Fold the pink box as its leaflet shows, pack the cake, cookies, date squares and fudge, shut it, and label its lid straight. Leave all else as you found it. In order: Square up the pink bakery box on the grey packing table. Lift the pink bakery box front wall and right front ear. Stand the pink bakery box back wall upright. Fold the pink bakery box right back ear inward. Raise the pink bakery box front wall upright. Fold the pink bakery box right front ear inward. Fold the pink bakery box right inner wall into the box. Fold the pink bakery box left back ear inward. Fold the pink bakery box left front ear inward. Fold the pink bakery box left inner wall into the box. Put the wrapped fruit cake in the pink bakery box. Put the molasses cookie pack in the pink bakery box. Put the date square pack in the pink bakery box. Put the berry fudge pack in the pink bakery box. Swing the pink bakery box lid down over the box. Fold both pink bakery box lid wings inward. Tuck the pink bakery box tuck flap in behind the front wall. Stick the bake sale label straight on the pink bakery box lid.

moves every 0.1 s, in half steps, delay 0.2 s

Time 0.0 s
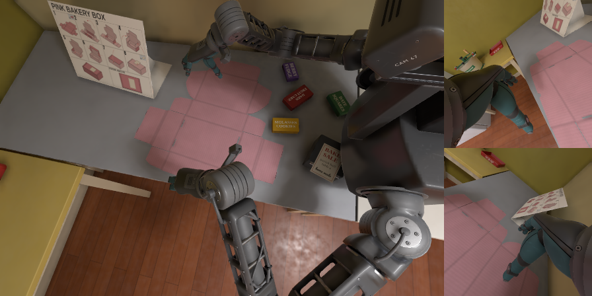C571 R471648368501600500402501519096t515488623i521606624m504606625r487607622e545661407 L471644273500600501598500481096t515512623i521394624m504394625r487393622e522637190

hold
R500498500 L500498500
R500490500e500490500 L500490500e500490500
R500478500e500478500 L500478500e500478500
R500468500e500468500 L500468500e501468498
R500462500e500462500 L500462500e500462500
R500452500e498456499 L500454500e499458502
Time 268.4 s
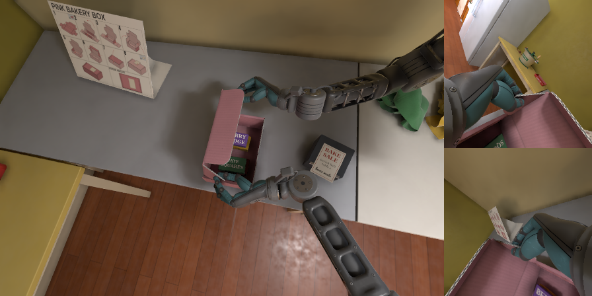C571 R499644340405524482484511598000t516536624i522549624m505551625r488556621e633640353 L487643276421524556555490583000t516461624i520448625m504446625r487439621e577611192

R524534483t499512496m500493496e508502522 L522534497
R520534488498494496500 L521534496
R519532489i498490495 L518534494500502497500
R517534491498494496500i498491496 L517534495501504496500
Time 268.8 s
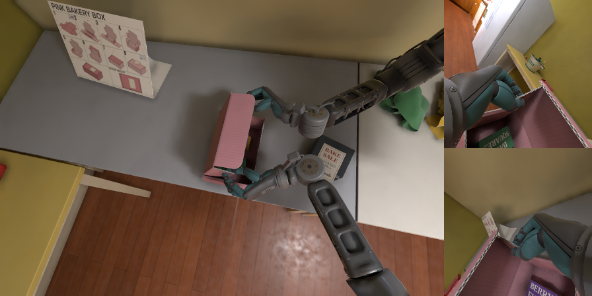C571 R505649336404525493495508600000t516537624i522552625m505552626r488556621e632640354 L493649279416526548547492588000t517462624i521448625m504447624r488440621e578616198

R515536494498494496500i498490495 L515534494
R512534497497492498500 L514532496500506497500
R514534498497492498500 L512534494500508497500
R511532499497494498500 L511532493501506496500i499510496
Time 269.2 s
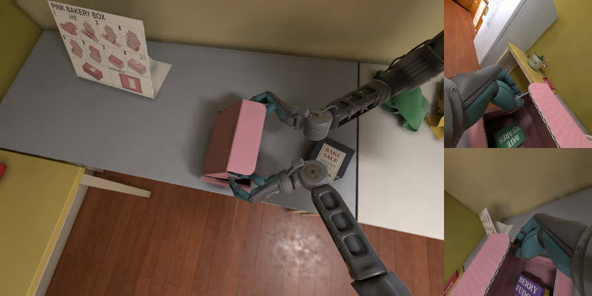C571 R508656336404527490492509599000t515536624i521551624m505551625r488556621e636641356 L497655277417527549548491587000t516461624i521447626m504447624r488440621e581617196

R504522498 L505520497
R500510497500496497500
L499502502500502500500
hold
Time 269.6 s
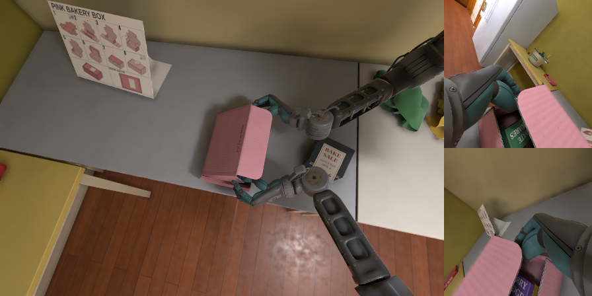C571 R511660336405527487489510599000t514536624i520550624m505551625r488556621e638641358 L499660276419528552551490586000t515462624i522448625m504447624r488440621e582618195

hold
Rt502510497i500494498m500495497
Rt501503499i500498499m500498499
Rt500499500i500501500m500501500r500501500
Rt500497500i500503500m500503500r500504500
Rt500495500i500505500m500505500r500506500
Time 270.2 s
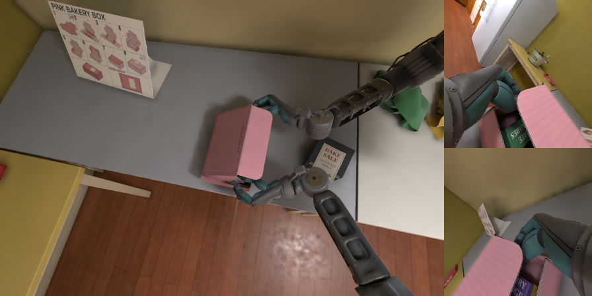C571 R511661336405528486489510599001t514535624i521550624m504552625r488556621e638641358 L498660276419528552551490585000t515462624i522448625m504447624r488440621e582618195

Rt500487500i500518501m500515500r500512501
Rt501491500i500518500m500516499r500510501
R500500500t501495500i500514501m500513500r500508501
Ri500504500m500505500
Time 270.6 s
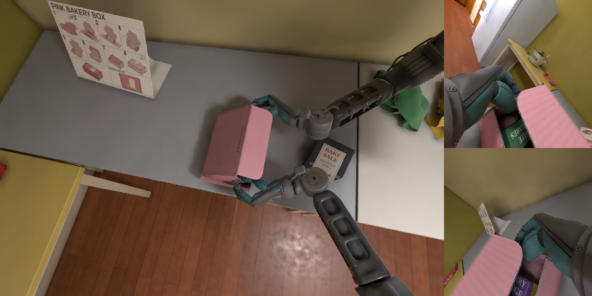C571 R510661336405528486488511599025t514525624i521565625m504565625r488566621e638641358 L498660276419528552551490585000t515462624i522448625m504447624r488440621e582618195

Ri500500501
hold
hold
Lm501502499
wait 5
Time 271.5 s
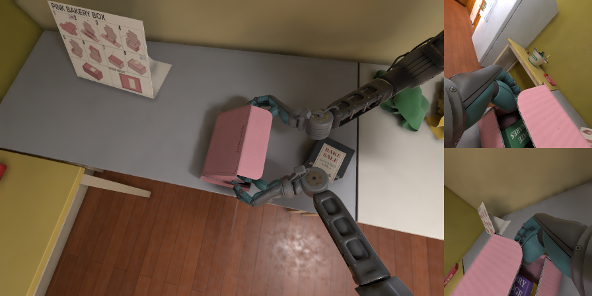C571 R511661336405528486488511599030t515525624i521569625m504570625r488570622e638641358 L498660276419528552551490585000t515462624i522448625m505446624r488440621e582618195

R504498501
R522494505499496502500
R543490511497492500500
R553482514497492500500e550500540
R548472513497492500500
R534450509499494502500
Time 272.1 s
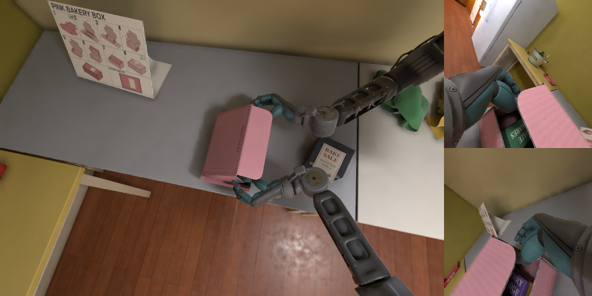C571 R515660337406528482485512598030t515525624i521569625m504570625r488570622e643641361 L498660276419528552551490585000t515462624i522448625m505446624r488440621e582618195

R516428505
R504414501e499500502 Lt502487495i498510495
R502418501e490500500
R499448502t502499501
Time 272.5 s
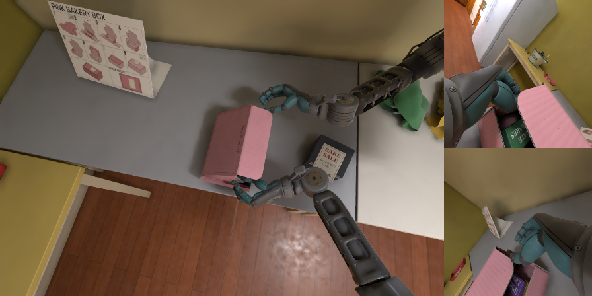C571 R523647338406527478481513597029t514525624i521569625m504570625r488570622e651641366 L498660276419528552551490585000t515462624i522448625m505446624r488440621e582618195

R500482500t503499501 L502504501
hold
hold
hold
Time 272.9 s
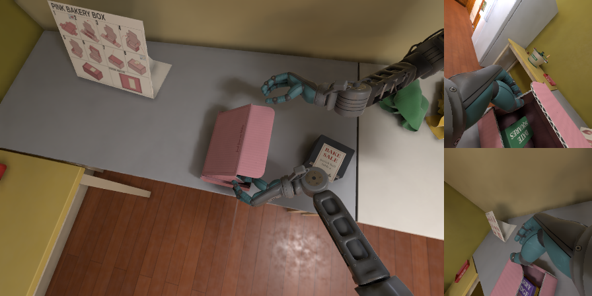C571 R523638338406527478481513597030t515524625i521569625m504570625r488570622e650641366 L498660276419528552551490585000t515462624i520448625m505446624r488440621e582618195

hold
hold
R502502501
hold
hold
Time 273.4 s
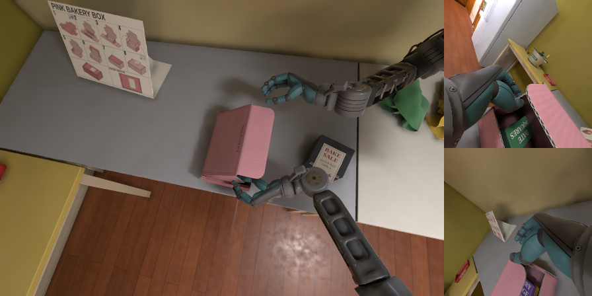C571 R523638338406527478481513597030t515524625i521569625m504570625r488570622e650641366 L498660276419528552551490585000t515462624i520448625m505446624r488440621e582618195

hold
R495498493507490491500t500488500i500512500m500512500r500512500
R488496486515480484500t500478500i500522500m500518501r500521500
R485492483518476481500m500518501
R486494482519476479500m500512500r500512500
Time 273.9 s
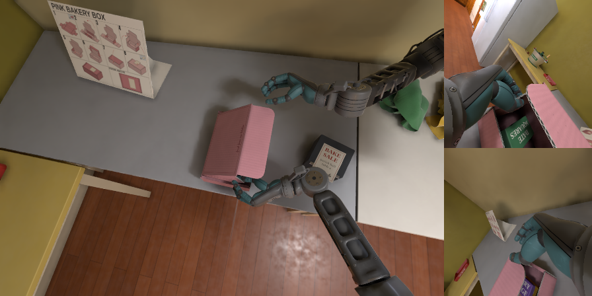C571 R522638337409532475477510597041t515519625i521575626m504575625r488575622e648641368 L498660276419528552551490585000t515462624i520448625m505446624r488440621e582618195

R486494482519478479500
R485496480518478481500r500502500e460492525
R485496480518476481500
R484494482519476479500
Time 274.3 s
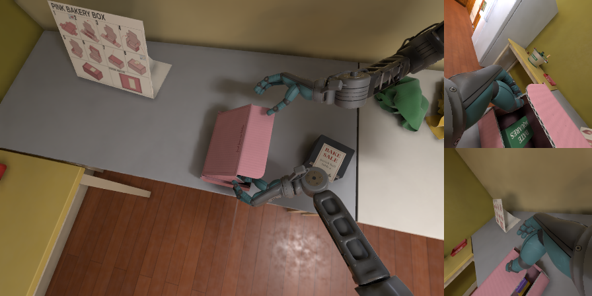C571 R520637333419547466463503593073t515503625i521591625m504590626r487591622e643640371 L498660276419528552551490585000t515462623i520448625m505446624r488440621e582618195

R485494480519476479500
R485496480519478479500
R486496482518478481500
R485496480518476481500
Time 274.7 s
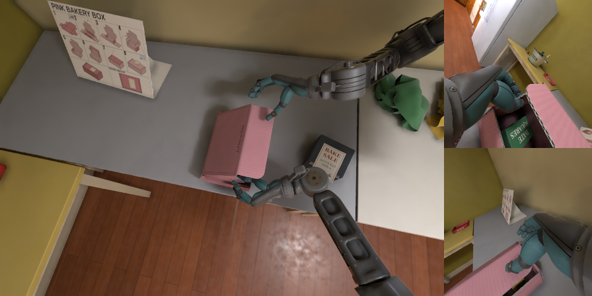C571 R517637328434564461447497585074t515502625i521591625m504591625r487592622e633638375 L498660276419528552551490585000t515462623i520448625m505446624r488440621e582618195

R485496480519476479500
R483494479519478479500
R483496479519478482500 Lt501487496i500511496m499502500
R485496478518476481500
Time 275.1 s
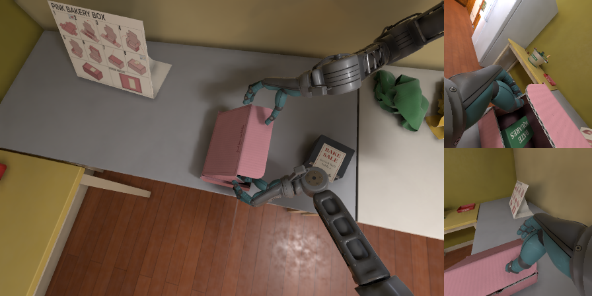C571 R514637324451578460432495574074t515502625i521591625m504591625r487592622e622635376 L498660276419528552551490585000t515462623i520448625m505446624r488440621e582618195

R485496478519476479500e443474498
R483496479519478479500e443470498
R483496479518478481500e440464501 Lt501487495i498510496m501501500
R485498478518476481500e438458504
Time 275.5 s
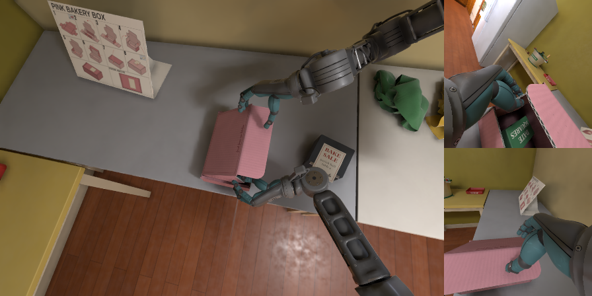C571 R511636319473590467419497558074t515502625i521591625m504591625r487592622e607628375 L498660276419528552551490585000t516462624i522448625m503447625r488440621e583618195

R483498479519476479500e441460497
R485498478519478479500
R486498476518478481500
R486498476518476481500
